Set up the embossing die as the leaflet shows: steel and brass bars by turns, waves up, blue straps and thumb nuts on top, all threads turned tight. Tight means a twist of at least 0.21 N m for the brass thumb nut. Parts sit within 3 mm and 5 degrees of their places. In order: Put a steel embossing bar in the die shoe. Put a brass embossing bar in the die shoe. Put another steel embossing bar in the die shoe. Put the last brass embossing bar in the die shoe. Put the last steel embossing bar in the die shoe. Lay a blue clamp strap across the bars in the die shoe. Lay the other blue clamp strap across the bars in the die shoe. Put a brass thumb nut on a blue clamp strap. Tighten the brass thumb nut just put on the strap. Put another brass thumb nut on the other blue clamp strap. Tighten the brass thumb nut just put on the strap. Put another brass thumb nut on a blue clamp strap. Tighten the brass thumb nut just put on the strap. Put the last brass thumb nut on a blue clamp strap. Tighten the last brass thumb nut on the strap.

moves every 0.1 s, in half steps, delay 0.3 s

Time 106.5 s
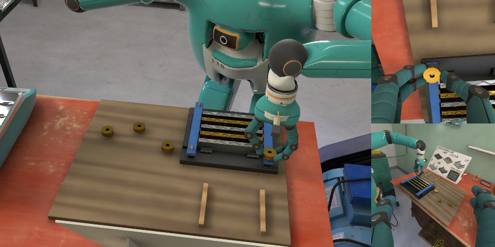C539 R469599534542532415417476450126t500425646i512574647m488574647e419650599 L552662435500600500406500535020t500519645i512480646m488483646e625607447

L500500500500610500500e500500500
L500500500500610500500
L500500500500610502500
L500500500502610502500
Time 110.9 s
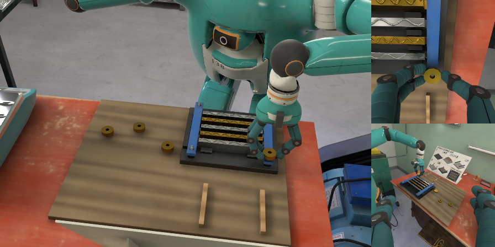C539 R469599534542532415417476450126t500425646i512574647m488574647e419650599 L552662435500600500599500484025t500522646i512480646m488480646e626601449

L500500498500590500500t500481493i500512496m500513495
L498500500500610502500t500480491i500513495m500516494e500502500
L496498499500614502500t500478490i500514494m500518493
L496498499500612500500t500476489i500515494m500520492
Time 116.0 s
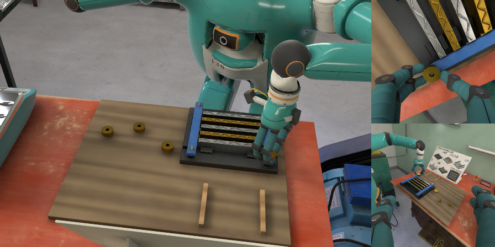C539 R469599534542532415417476450126t500425646i512574647m488574647e419650599 L553663435500600500565500576024t500520645i512477646m488481645e626610447

L489476502500478500500m500493501
L479488504500460500500
L468498506500444500500
L460502508500426500500
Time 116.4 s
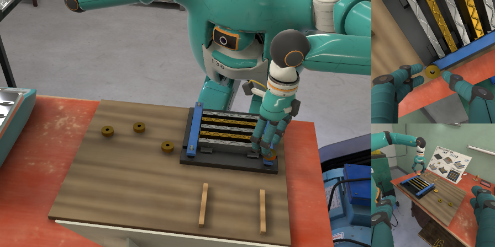C539 R469599534542532415417476450126t500425646i512574647m488574647e419650599 L551657435500600500562500578034t500526645i512474646m488476646e625608447

L455500511500416500500e461494490
L453500511500412500500e459492492
L453500511500410500500e455492493
L453500511500408500500
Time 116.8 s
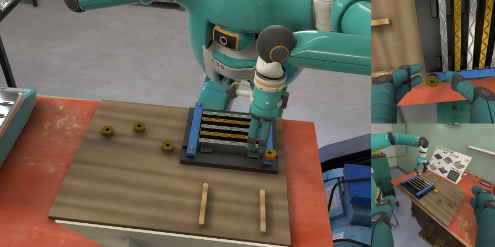C539 R469599534542532415417476450126t500425646i512574647m488574647e419650599 L544656437500600500519500598038t500528645i512473646m488473646e619607445

L453500511500410500500
L451500510500410500500
L451500510500410500500
L453500511500410500500
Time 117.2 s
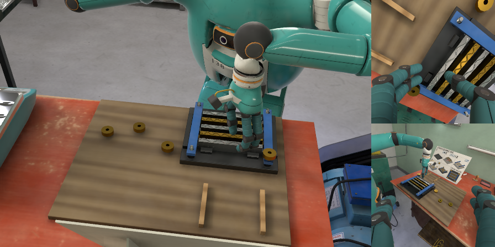C539 R469599534542532415417476450126t500425646i512574647m488574647e419650599 L534656439500600500454500589038t500528645i512473646m488473646e609606444

L453500511500410500500e457488501
L451500510500410500500
L453500511500410500500
L453500511500410500500
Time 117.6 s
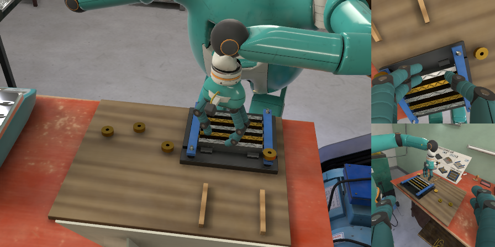C539 R469599534542532415417476450126t500425646i512574647m488574647e419650599 L523656442500600500408500540038t500528645i512473646m488473646e599605443

L453500511500410500500
L451500510500410500500
L453502511500410500500
L453504509500410498500
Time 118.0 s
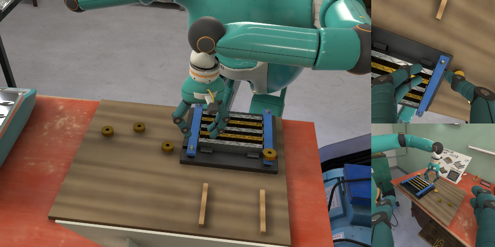C539 R469599534542532415417476450126t500425646i512574647m488574647e419650599 L512656444500600500404500473038t500528645i512473646m488473646e588603444

L455506509500416500500
L462508508500428500500
L470508506500442500500
L481506504500462500500
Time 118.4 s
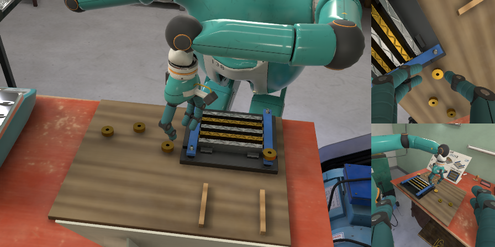C539 R469599534542532415417476450126t500425646i512574647m488574647e419650599 L502657446500600500442501419038t500528645i512473646m488473646e578602446

L489504504500478500500
L496500501
hold
hold
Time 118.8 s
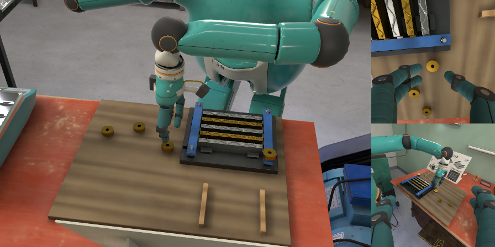C539 R469599534542532415417476450126t500425646i512574647m488574647e419650599 L496659447500600500476501403038t500528645i512473646m488473646e571603448

L500514500
L498528502
L500536502
L500536500498500500500e496510499
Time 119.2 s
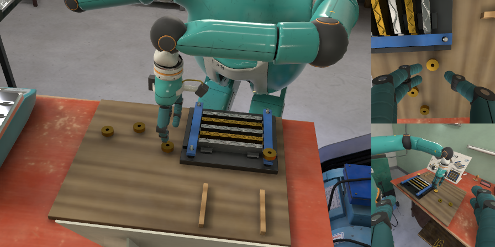C539 R469599534542532415417476450126t500425646i512574647m488574647e419650599 L496659448500600500478500402038t500528645i512473646m488473646e571603449

L500534500
L500528500
L500526500
L500518500
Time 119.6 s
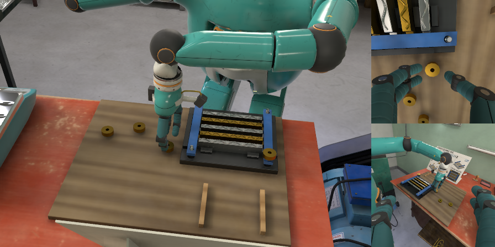C539 R469599534542532415417476450126t500425646i512574647m488574647e419650599 L496666448500600500478500402038t500528645i512473646m488473646e570606448

L500510500
hold
hold
hold
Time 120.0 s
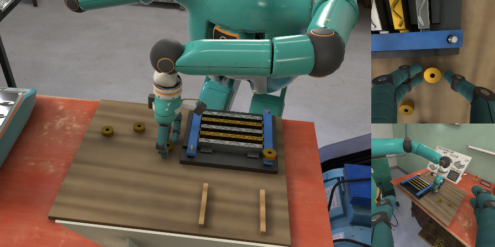C539 R469599534542532415417476450126t500425646i512574647m488574647e419650599 L496671448500600500478500402038t500528645i512473646m488473646e570608448

L500498500
Lt500497500i500503500m500504500
L500498500t500490500i500509500m500505500
L500498500i500504500
Lt500496500i500504500m500505500
Lt500501500i500504500m500505500
Lt500501500i500499500m500501500
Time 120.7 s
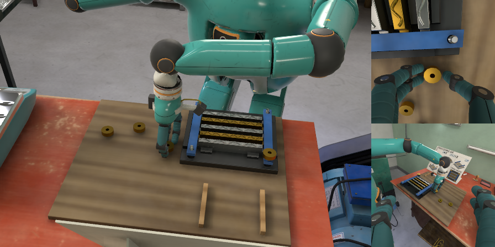C539 R469599534542532415417476450126t500425646i512574647m488574647e419650599 L496671448500600500478500402028t500523645i512478646m488477646e570608448

Lt500496499i500502499m500501499
Lt500491497i500505498m500504498
L500498500t500488497i500508498m500506498
L500482500t500490497
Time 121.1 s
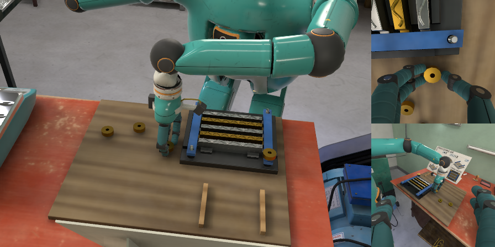C539 R469599534542532415417476450126t500425646i512574647m488574647e419650599 L496671448500600500478500402025t500522645i512479647m488480646e570608448

L500464500m500506498
L500446498500498500500i500510497m500507498
L502436498500496500500
L507444495500486500500
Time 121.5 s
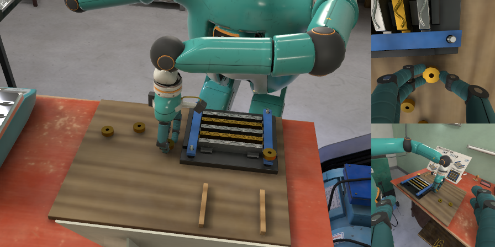C539 R469599534542532415417476450126t500425646i512574647m488574647e419650599 L496668448500600500478500402021t500518645i512479646m488481646e570607448

L514460491500474498500
L523480486500456498500
L530494482500442500500
L537502479500434500500
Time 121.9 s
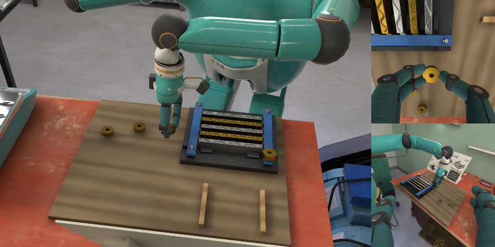C539 R469599534542532415417476450126t500425646i512574647m488574647e419650599 L497656447500600500486500401021t500518645i512480646m488481646e571601449

L539506477502430500500
L535510481502436500500
L530512484500448498500
L520512490500464498500
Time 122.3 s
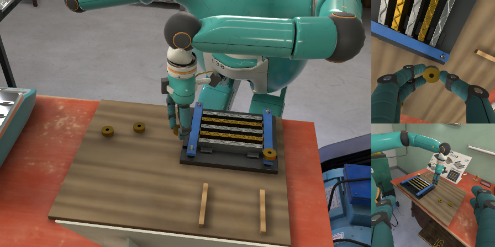C539 R469599534542532415417476450126t500425646i512574647m488574647e419650599 L504655443500600500530500404021t500518645i512480646m488481646e577599447

L511510494500478500500
L505506497500490500500
hold
L500500500500500500500
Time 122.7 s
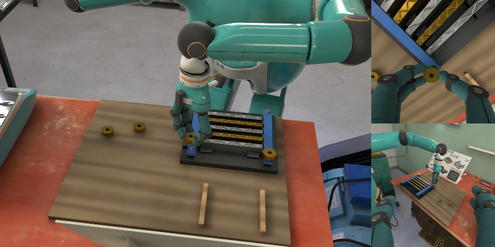C539 R469599534542532415417476450126t500425646i512574647m488574647e419650599 L509658440500600500560500420021t500518645i512480646m488481646e583599446

L500498500
hold
L500502500
L498508498
L500510498
L500510500
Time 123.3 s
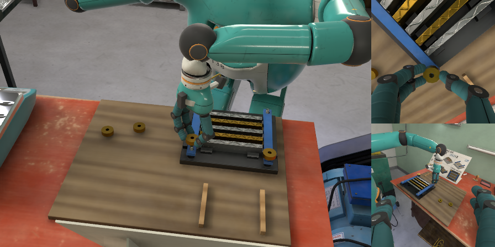C539 R469599534542532415417476450126t500425646i512574647m488574647e419650599 L510658440500600500563500422021t500518645i512480646m488481646e584600445

L500512500
L500512500
L500512500
L500508500
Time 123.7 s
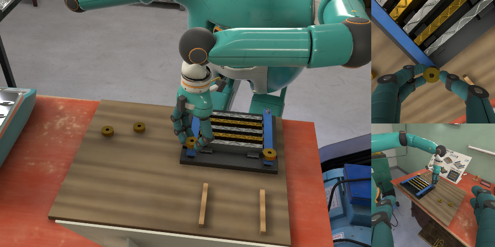C539 R469599534542532415417476450126t500425646i512574647m488574647e419650599 L510660439500600500563500422021t500518645i512480646m488481646e584600445

hold
L500500500
hold
hold
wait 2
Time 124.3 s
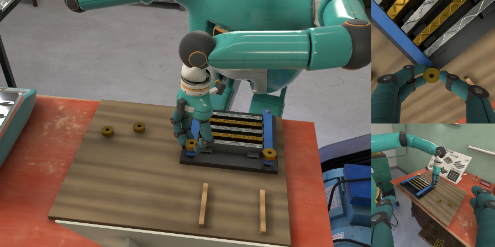C539 R469599534542532415417476450126t500425646i512574647m488574647e419650599 L510662439500600500563500422021t500518645i512480646m488482646e584601445

hold
L500500500500548500500
L498500500500596502500
L498500500500612502500
L498500502500612500500
L498502502500614500500
L498500502500616502500
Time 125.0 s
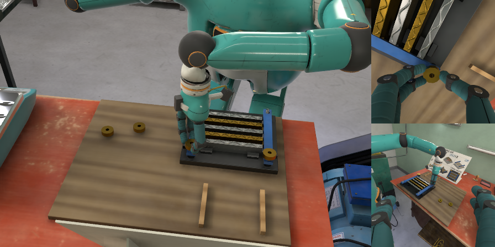C539 R469599534542532415417476450126t500425646i512574647m488574647e419650599 L509662439500600500522500402020t500518645i512480646m488482646e584603445

L498500502500616502500
L498502502500614502500e498504500
L500500502500614502500
L499500504500614502500
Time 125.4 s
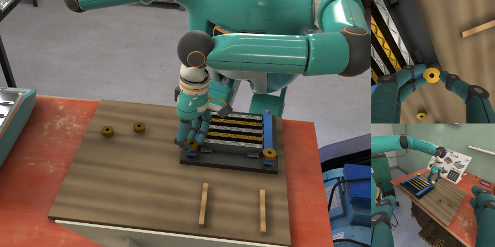C539 R469599534542532415417476450126t500425646i512574647m488574647e419650599 L509662439500600500440500420021t500519645i512480646m488482646e584605445

L499502504500614500500
L500500502500614500500
L502500502500614502500
L502500502500614502500
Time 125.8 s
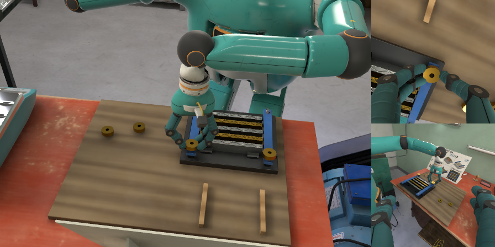C539 R469599534542532415417476450126t500425646i512574647m488574647e419650599 L509662440500600500400500492020t500519645i512480646m488482646e584606444

L502500502500614502500e500498500
L502500502500614500500
L502502500500614500500
L502502500500614502500
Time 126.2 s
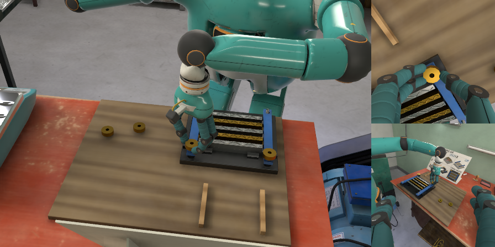C539 R469599534542532415417476450126t500425646i512574647m488574647e419650599 L509662440500600500429500571020t500519645i512480646m488482646e584608444

L502500500500616502500t500490497m500505499
L502500500500614500500
L502500498500614500500
L502502498500614500500
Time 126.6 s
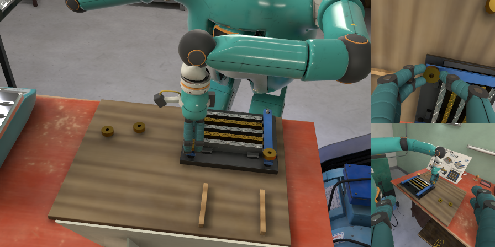C539 R469599534542532415417476450126t500425646i512574647m488574647e419650599 L509662440500600500508500600021t500519645i512480646m488482646e584609444

L500502498500614500500
L500502498500606500500t500493497i500507498m500504499
L500500500500566500500t500498499i500502499m500501499
L498496500500516500500t500501500i500499500m500499500
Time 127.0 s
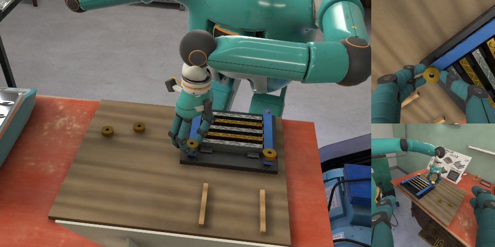C539 R469599534542532415417476450126t500425646i512574647m488574647e419650599 L510662440500600500581500559020t500518645i512480646m488482646e584610444

L498492502500458500500t500502500i500498500m500498500
L500490502500414500500t500503500i500497500m500497500e502486500
L500492502500394500500t500503500i500495500m500495500
L498496500500390498500t500505500i500497500m500494500
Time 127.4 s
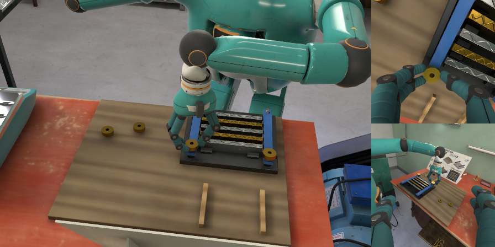C539 R469599534542532415417476450126t500425646i512574647m488574647e419650599 L510662440500600500596500529023t500520646i512479646m488481646e584611444

L498498500500390500500i500498500m500496500
L500502500500392500500t500503500i500499500
L500500500500390500500
L498500500500390500500
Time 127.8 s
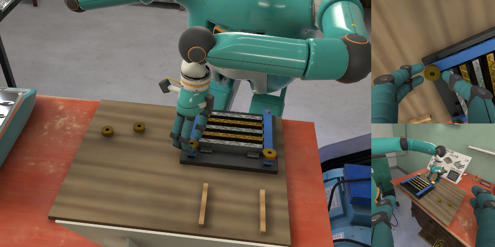C539 R469599534542532415417476450126t500425646i512574647m488574647e419650599 L509660440500600500547500588033t500525646i512475646m488475646e584609444

L498500502500390500500e498488502
L498500500500390498500
L498500498500390498500
L500502500500390500500
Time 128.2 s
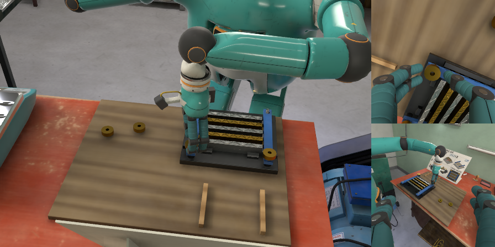C539 R469599534542532415417476450126t500425646i512574647m488574647e419650599 L509660440500600500467500594035t500527646i512475646m488474646e584608444

L500500500500390500500
L500500498500390500500
L498500498500390500500
L500500498500392500500
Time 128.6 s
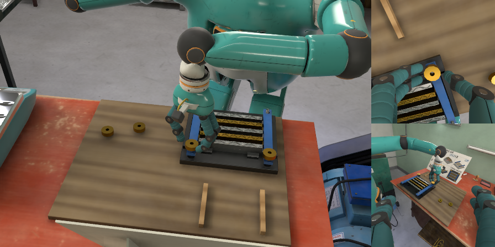C539 R469599534542532415417476450126t500425646i512574647m488574647e419650599 L509660440500600500408500539035t500527646i512475646m488474646e583606444

L500500498500392498500e500488502
L500500500500390498500
L500498500500390500500
L502500500500390500500
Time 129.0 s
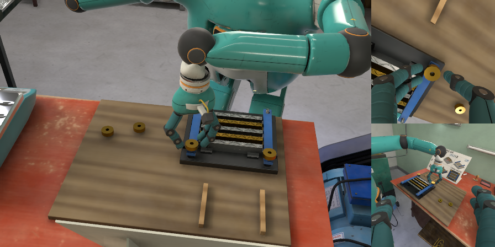C539 R469599534542532415417476450126t500425646i512574647m488574647e419650599 L509660440500600500409500459035t500527646i512475646m488474646e584606445

L502500498500390498500
L502500498500392498500
L502500500500390500500e502488500
L502502500500390500500
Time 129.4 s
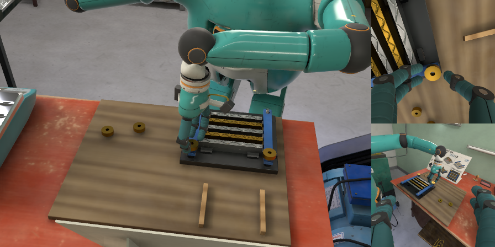C539 R469599534542532415417476450126t500425646i512574647m488574647e419650599 L509660440500600500469500405035t500527646i512475646m488474646e584603445

L502502500500390500500
L502506500500390498500t500496500i500504500m500503500
L500508502500390498500t500495500m500504500e497488504
L500508502500398500500t500495500i500504501m500504501
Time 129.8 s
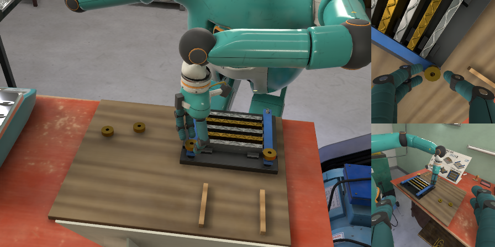C539 R469599534542532415417476450126t500425646i512574647m488574647e419650599 L510660440500600500549500413035t500527646i512475646m488474646e584601445

L500504502500436500500t500495500i500504500m500504500
Lt500496500i500505500m500504500
Lt500499500i500501500m500502500
L500500500t500497498i500502499m500502499
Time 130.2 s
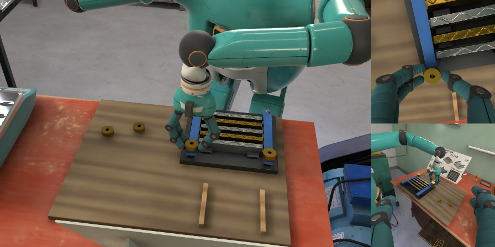C539 R469599534542532415417476450126t500425646i512574647m488574647e419650599 L510662440500600500596500471027t500522646i512478647m488477646e584599446

L500500500500508500500t500493497i500504498m500504498
L500500500500546500500t500490496i500506498m500506498
L498500500500588502500i500506498
L498500498500606502500t500491497
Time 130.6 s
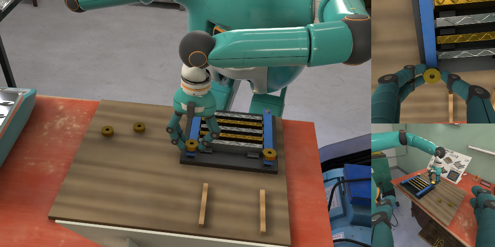C539 R469599534542532415417476450126t500425646i512574647m488574647e419650599 L510662440500600500597500474023t500521645i512481646m488480646e584599446

L498498500500608500500t500490497i500506498m500506498
L498498500500610500500
L496500499500610502500
L498500502500610502500
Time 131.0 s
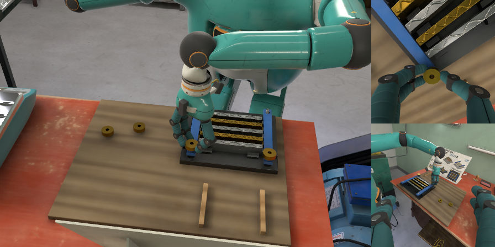C539 R469599534542532415417476450126t500425646i512574647m488574647e419650599 L510662440500600500562500422021t500519645i512482646m488480646e585601445

L498498502500610500500e498504500
L498500502500612500500
L497498504500610500500
L497498504500610500500
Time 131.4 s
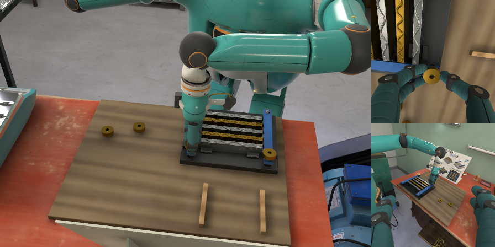C539 R469599534542532415417476450126t500425646i512574647m488574647e419650599 L510662439500600500484500401021t500519645i512482646m488481646e584604445

L499500504500610502500
L499500504500610502500e498502500
L499500504500610500500
L501500504500610500500
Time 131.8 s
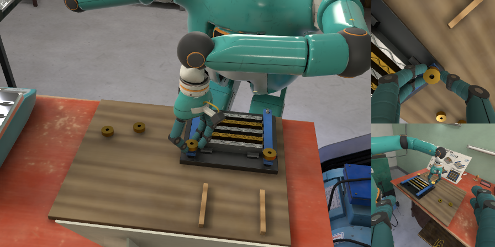C539 R469599534542532415417476450126t500425646i512574647m488574647e419650598 L509662439500600500416500445021t500519645i512482646m488480646e583605445

L501500504500612500500
L501500504500612500500
L504500503500610500500
L504500503500608500500
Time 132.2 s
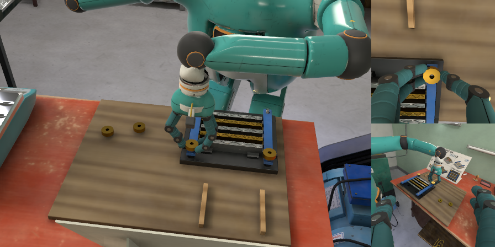C539 R469599534542532415417476450126t500425646i512574647m488574647e419650599 L509662440500600500403500525021t500519645i512482646m488481646e584607444

L504500501500610500500
L504500501500610500500
L504500501500610500500e500496500
L504500499500610500500
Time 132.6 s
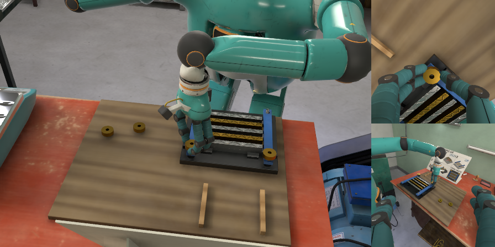C539 R469599534542532415417476450126t500425646i512574647m488574647e419650599 L509662440500600500453500588021t500519645i512482646m488480646e584608444

L504498499500610500500
L502498498500608500500
L502500498500608500500
L503500496500610500500
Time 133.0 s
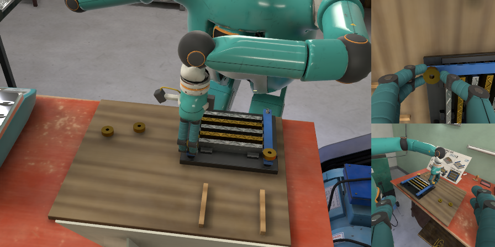C539 R469599534542532415417476450126t500425646i512574647m488574647e419650599 L509662440500600500534500594021t500519645i512482646m488480646e584609444

L501498496500602500500t500493498i500505499m500505499
L500496498500564500500t500498500i500502500m500502500
L500494498500516502500t500501500i500499500m500499500
L500490500500458500500t500502500i500498500m500498500
